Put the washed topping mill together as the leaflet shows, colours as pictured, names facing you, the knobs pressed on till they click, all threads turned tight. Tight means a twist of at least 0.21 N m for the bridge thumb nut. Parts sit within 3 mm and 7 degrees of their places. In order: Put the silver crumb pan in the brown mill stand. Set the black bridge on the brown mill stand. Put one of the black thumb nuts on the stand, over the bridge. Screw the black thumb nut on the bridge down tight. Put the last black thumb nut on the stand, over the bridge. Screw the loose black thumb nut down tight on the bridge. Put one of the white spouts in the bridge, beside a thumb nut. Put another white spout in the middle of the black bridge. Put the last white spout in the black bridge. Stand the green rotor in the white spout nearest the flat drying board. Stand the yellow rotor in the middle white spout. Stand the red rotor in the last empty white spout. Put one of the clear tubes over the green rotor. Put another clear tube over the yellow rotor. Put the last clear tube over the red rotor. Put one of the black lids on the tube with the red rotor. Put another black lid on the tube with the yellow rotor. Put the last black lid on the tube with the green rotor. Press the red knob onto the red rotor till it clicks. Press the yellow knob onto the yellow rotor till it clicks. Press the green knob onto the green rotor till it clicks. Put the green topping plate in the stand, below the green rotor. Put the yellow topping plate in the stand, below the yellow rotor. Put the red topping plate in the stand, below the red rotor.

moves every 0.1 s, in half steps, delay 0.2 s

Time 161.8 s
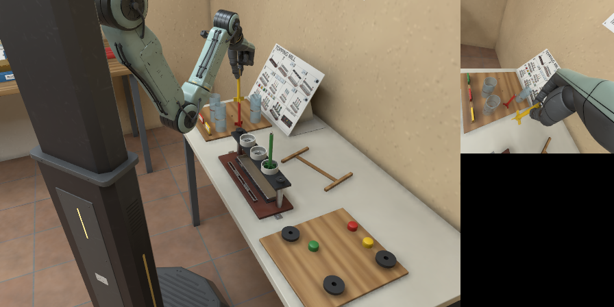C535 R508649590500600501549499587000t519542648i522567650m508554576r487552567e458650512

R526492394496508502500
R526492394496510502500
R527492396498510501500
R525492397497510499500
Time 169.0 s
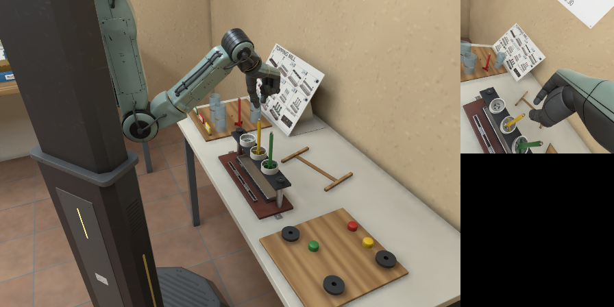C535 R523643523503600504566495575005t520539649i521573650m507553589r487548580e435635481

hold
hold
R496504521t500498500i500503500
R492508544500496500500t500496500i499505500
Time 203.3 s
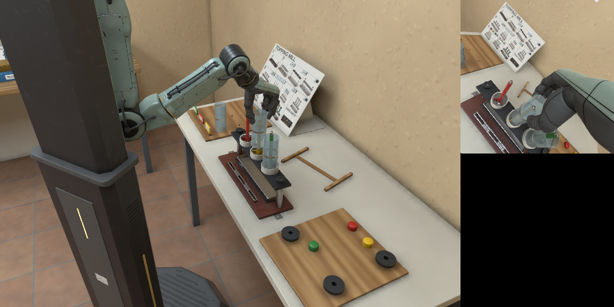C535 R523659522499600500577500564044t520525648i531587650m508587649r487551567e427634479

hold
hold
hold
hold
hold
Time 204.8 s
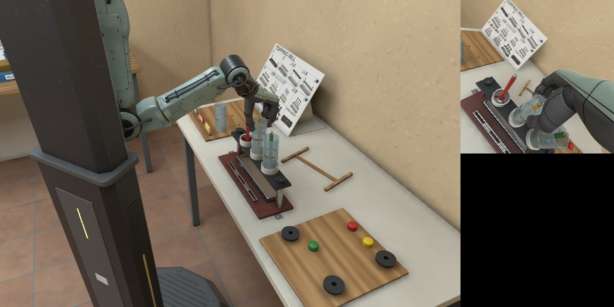C535 R523665523500600500577500564044t520525648i531587650m508587649r487551567e424634478

R500510500
R500510500
R500510500
R500508500
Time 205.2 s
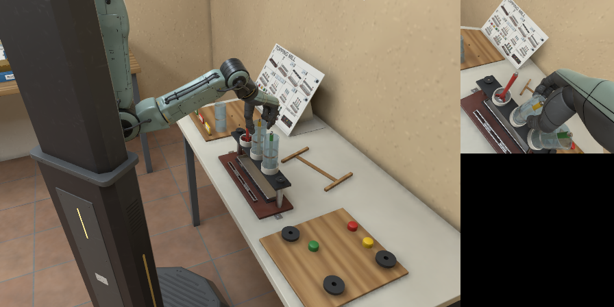C535 R523668523500600500577500564044t520525648i531587650m508587649r487551567e423634478

hold
hold
R500500500
hold
hold
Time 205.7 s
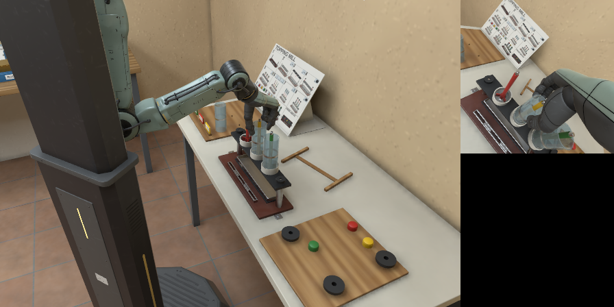C535 R523669523500600500577500564043t520525648i531587650m508587649r487551567e422633478

hold
R500500500
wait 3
Rt501516497i499492498m500493498
Rt500504500i500498500m500498500
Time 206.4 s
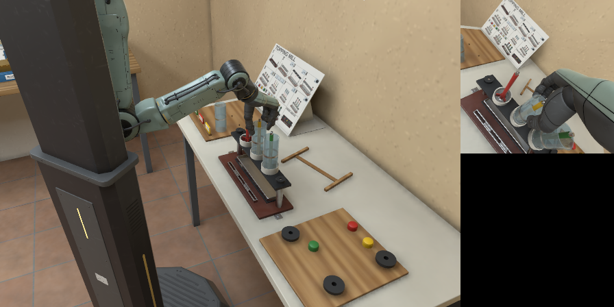C535 R523668523500600500577500564045t519524649i531587650m508588650r487551567e422634478

Rt500499500i500501500m500501500
hold
Rt500499500i500501500m500501500
Ri500501500m500501500
Rt500497500i500503500m500503500
Rm500503500
hold
Ri500501500r500498505
Rr500497508
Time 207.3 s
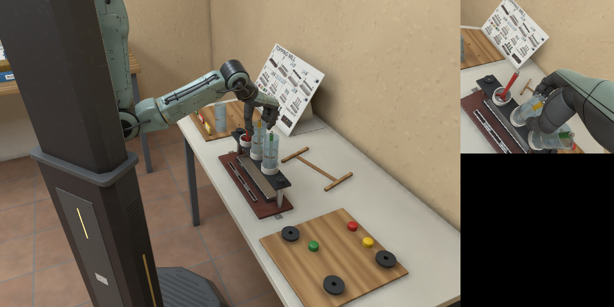C535 R523669523500600500577500564053t519520649i531591650m508592650r487551567e422634478

Rr500498510
Ri500501500
Rr500500505
hold
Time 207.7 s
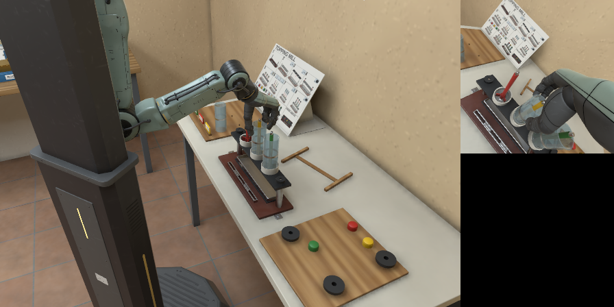C535 R523669523500600500577500564054t519520649i531592650m508592650r487548576e422634478

R500496500t500498500i500502500m500502500
R500480500t500497500i500503500m500503500
R498462505500498500500
R491446521500496500500
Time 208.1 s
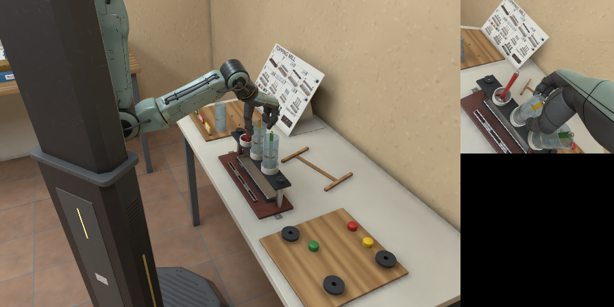C535 R523668523500600500577500564056t519519649i531593650m508593650r487548579e423634478

R484442541500492500500
R473460565500486500500
R466482585500484500500
R462500593501482502500
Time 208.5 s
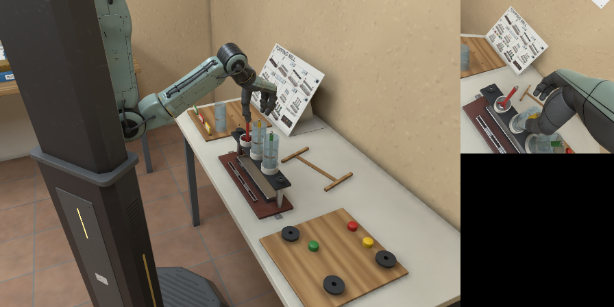C535 R520657529501600500574499567059t519517649i531595650m508595650r487548580e426634478

R461512594501480502500
R461520596501480502500
R463524595503482501500
R462526593503482501500
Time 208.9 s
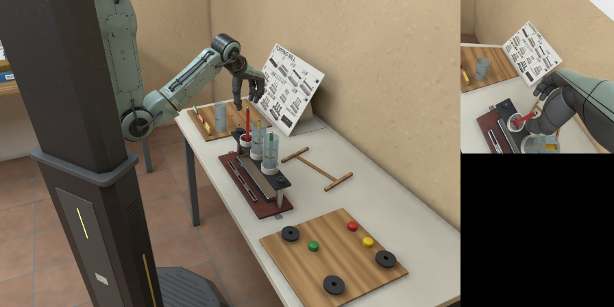C535 R512657549500600499564500577060t519517649i531595650m508595650r487548580e430634479

R462524591502482499500
R462524593503482501500
R462524593503482501500
R462526593503480501500
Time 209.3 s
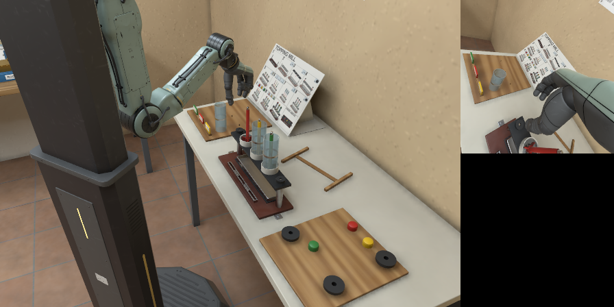C535 R505662567500600499555501584060t519517649i531595650m508595650r487548580e435634482

R462526593503480501500
R464526592503482501500
R464528591502482499500
R466536587502484499500
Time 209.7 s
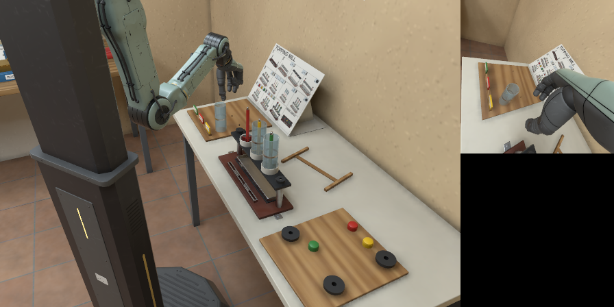C535 R495668590500600499540501591060t519517649i531595650m508595650r487548580e441633491

R471546577503486501500
R479554554503490501500
R488556529503494501500
R496548510
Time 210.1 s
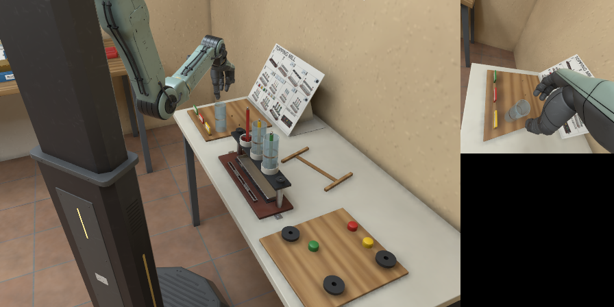C535 R489675606500600499531501595060t519517649i531595650m508595650r487548580e445631502

R500536500
R501518497502500499500
R502506499
hold
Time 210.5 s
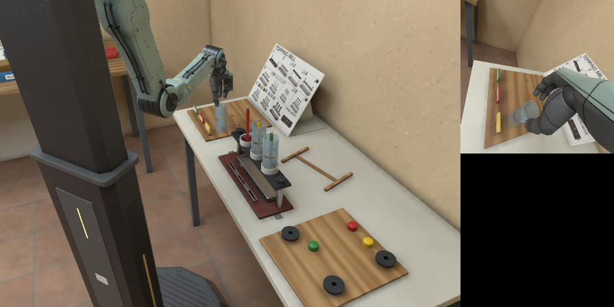C535 R487685610500600499528501596060t519517649i531595650m508595650r487548580e445631504

hold
hold
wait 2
R500514500
R500530500
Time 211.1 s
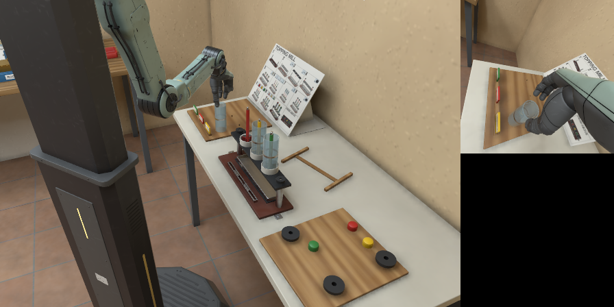C535 R487686610500600500528500596060t519517649i531595650m508595650r487548580e445631503

R500536500
R499534498t500503500i500498500m500498500
R499530498t500506500i500495500m500495500
R500522500
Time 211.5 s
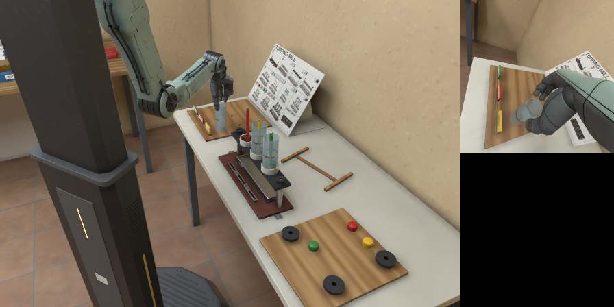C535 R487691610500600500528500596060t519517649i531595650m508595650r487548580e445631503

R500512500t500505500i500495500m500495500
Rt500504500i500495500m500495500
Ri500495500m500495500
Rt500502500i499499500m500499500
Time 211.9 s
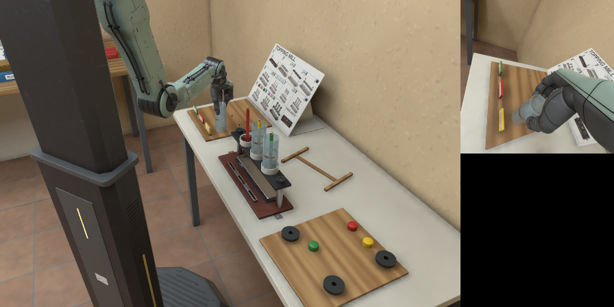C535 R487696610500600500528500596049t519522649i531590650m508590650r487548580e445631503

Rt501511498i499496499m500496498r500500498
Rt502519496i499493498m500493497r500500496
Rt502522495i499490498m500491497
Ri499489498m500489497r500500496
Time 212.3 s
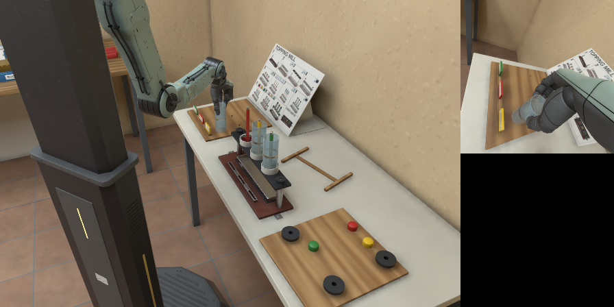C535 R487696610500600500528500596047t519522649i531588650m508588650r487548580e445631503

R500496500r500500497
R500478500r500500497
R501454497i499489498r500501497
R503432492
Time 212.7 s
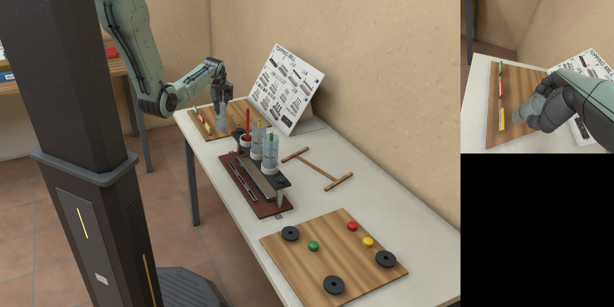C535 R487696610500600500528500596044t520525648i531588650m508588649r487548574e445631503

R507416484500502500500t501521496r500501497
R512408471500506500500
R517406456500510500500r500501497
R522412443498512501500
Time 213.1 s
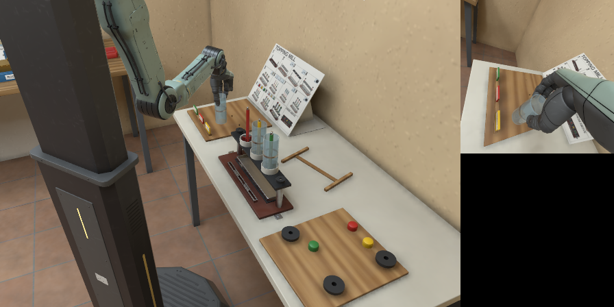C535 R488682608500600500529500596044t520525648i531588650m508588649r487549571e444631502

R527418435498512501500
R530422430498512501500r500502499
R530428425498514501500
R533434422498516501500
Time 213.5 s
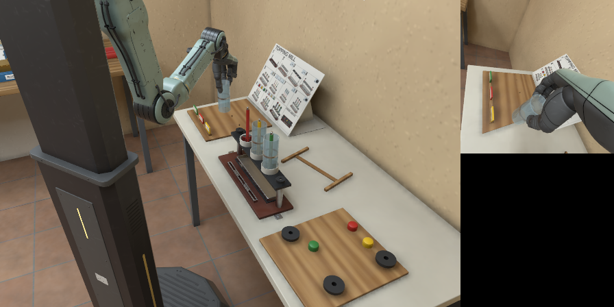C535 R492665599501600501535499594044t520525648i531588650m508588649r487550568e443632497

R534438419498516501500
R535440417496516502500
R534440415496516502500
R534442415497516499500
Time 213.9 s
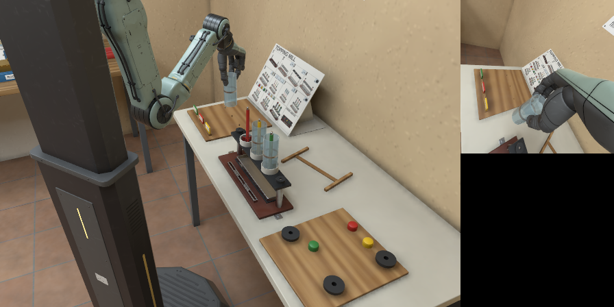C535 R499648580500600501547499588044t520525648i531588650m508588649r487552567e442633492

R536444414497516499500
R535444412498516501500
R534450415498516501500
R532484424496516502500
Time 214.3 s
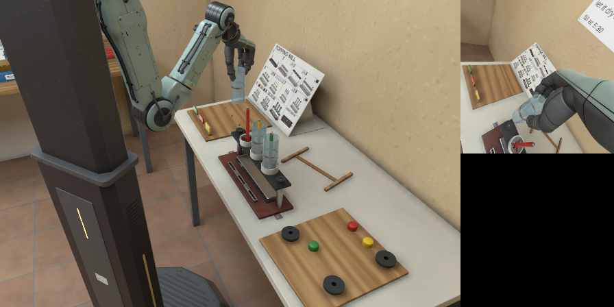C535 R507635561500600501557499582044t520525649i531588650m508588649r487552567e444633490

R527524439496512502500
R515564463497508499500
R504590488
R499594498
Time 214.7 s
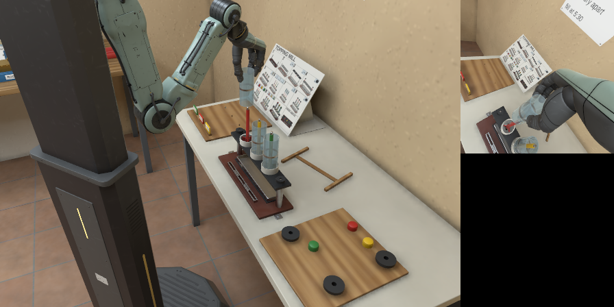C535 R513632545499600501566500575044t520525649i531588650m508588649r487552567e444633487

R500582500
R501572502
R501564502
R500552500
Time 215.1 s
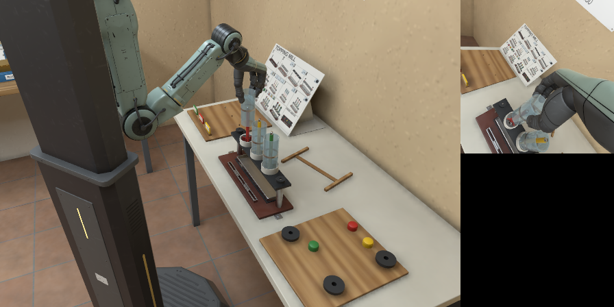C535 R514650543500600500567500574044t520525649i531588650m508588649r487552567e432634480

R499536498
R497520499
R500506500
hold
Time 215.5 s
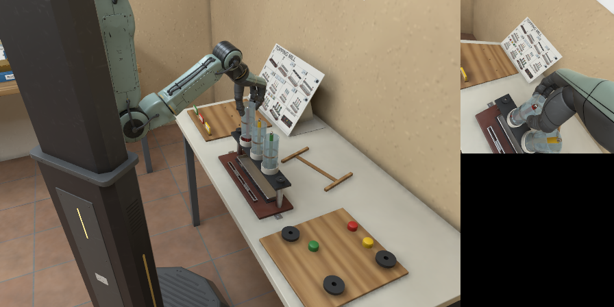C535 R514662543500600500567500574044t520525649i531588650m508588649r487552567e427634477

hold
hold
hold
hold
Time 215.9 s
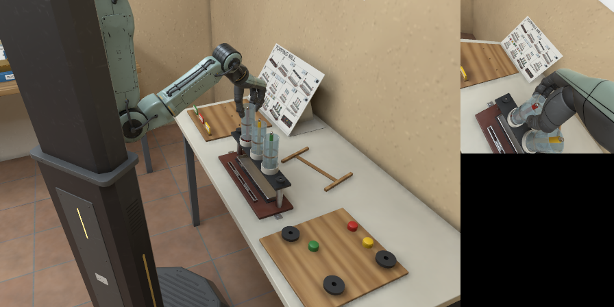C535 R514662543500600500567500574044t520525649i531588650m508588649r487552567e427634477

R498502501
R496504502
R496506502
R498508501
R500510500
R500512500
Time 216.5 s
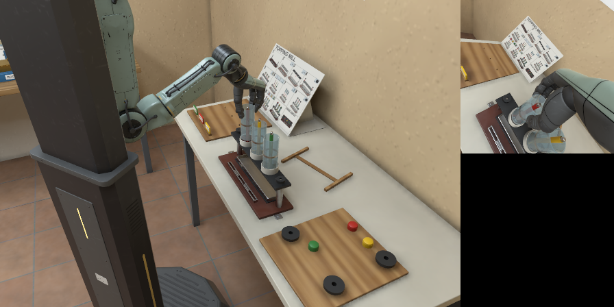C535 R514664543500600500567500574044t520525649i531588650m508588649r487552567e426634477

R500512500
R500510500t501521495m499490498
R500510500
R500510500
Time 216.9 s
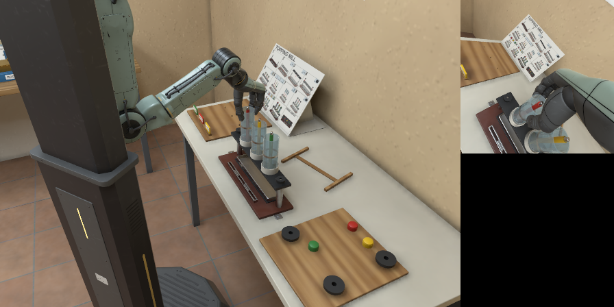C535 R514666543500600500567500574044t520525649i531588650m508588649r487552567e426634476

R500510500
R498510501
R498508501
hold
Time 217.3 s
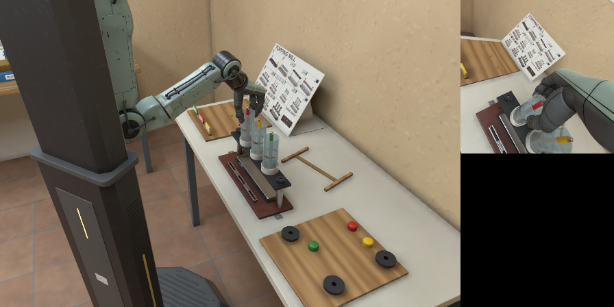C535 R514668543500600500567500574044t519525648i531588650m507588650r487552567e425634476

R500500500
hold
hold
hold
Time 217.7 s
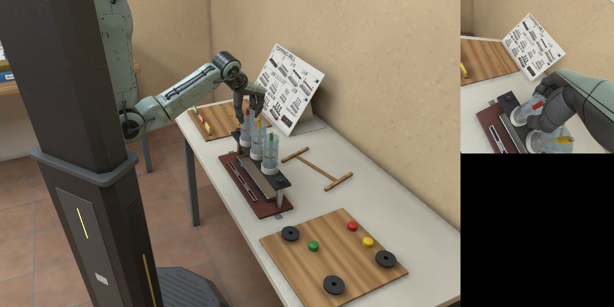C535 R514669543500600500567500574044t519525648i531588650m507588650r487552567e425634476

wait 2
Rt501520496
Rt500509498i499495499m500495499
Rt500499500i500501500m500500501
Rm500501500
Ri500501500
Rt501500500i500501500m500501499
Rt500499500i500502500m500502500
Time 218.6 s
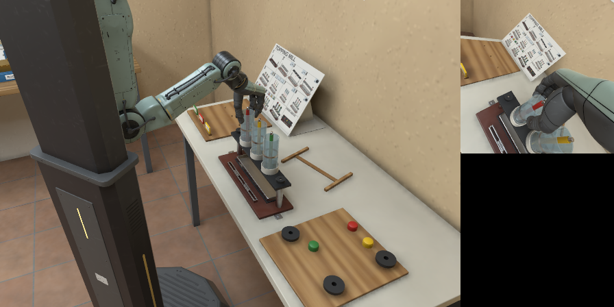C535 R514669543500600500567500574048t519523648i531589650m507589650r487552567e425634476

Rt500497500i500503500m500503500
hold
Ri500501500r500499502
Rr500498506
hold
Rm501500500r500499506
Rr500499506
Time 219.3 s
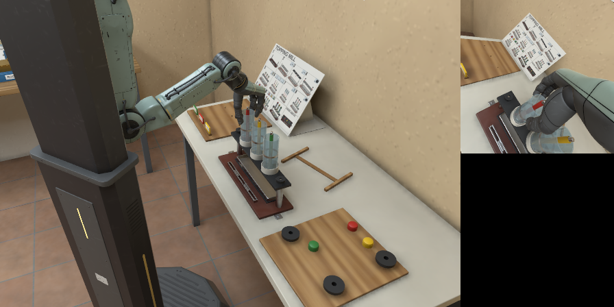C535 R514669543500600500567500574053t519520648i531592650m507592650r487551570e425634476

Rr500499505
Rr500499504
R500488500t500497500i500503500m500503500r500499502
R500470500
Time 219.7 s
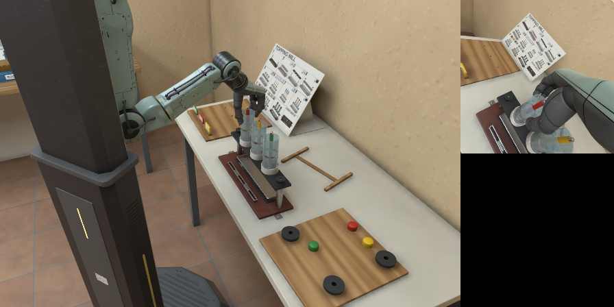C535 R514669543500600500567500574053t519520648i531592650m508592650r487549577e425634476

R500450500
R500436500
R500432500
R500438500
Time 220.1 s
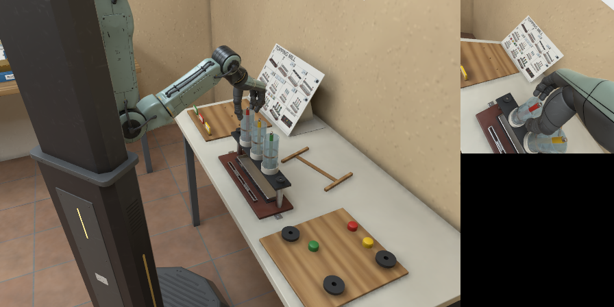C535 R514662543501600500567499574059t519518648i531595650m508595650r487548579e427634477

R500450500
R500462500
R500478500
hold
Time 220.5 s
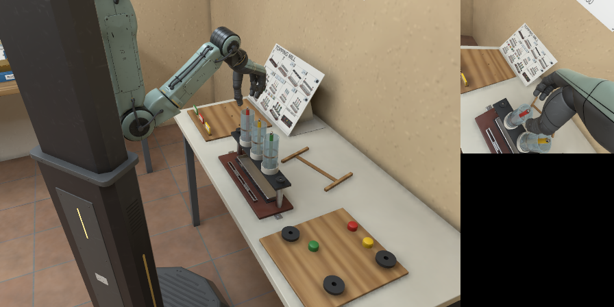C535 R514649543501600500567499574059t519517648i531595650m508595650r487548579e432634480

R500498500
hold
hold
B500500498
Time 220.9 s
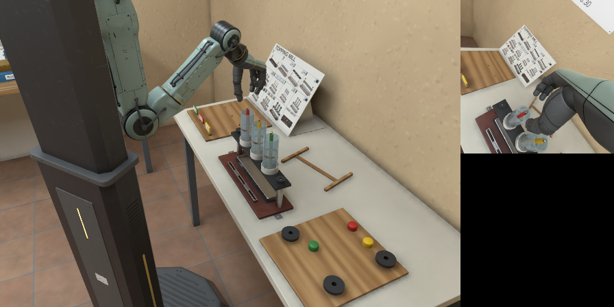C535 R514646543500600500567500574059t519517648i531595650m508595650r487548579e434634481

B500500493
B501500486
B502500479
B502500472
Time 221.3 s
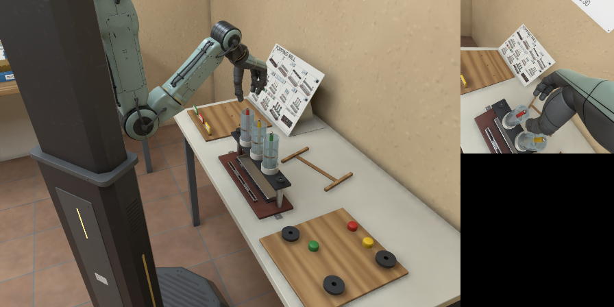C535 R515646542500600500568500573059t519517648i531595650m508595650r487548579e434634481

R502502499 B502500466
B503500460
B503500455
B503500450
